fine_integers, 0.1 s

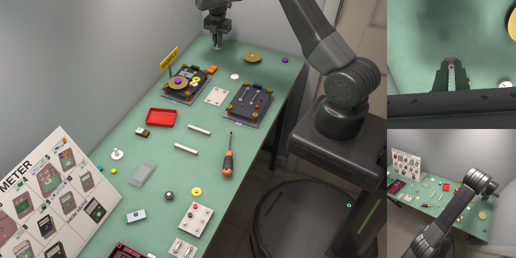R 674 -187 76, 0 0 -100, -99 -16 0, 9. Base. Camera -84 889 947, 45 -51 -73, -79 -61 -5
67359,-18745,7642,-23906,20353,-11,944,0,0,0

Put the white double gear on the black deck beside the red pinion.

62425,-15858,9079,-23914,20368,35,654,-14,18,-1
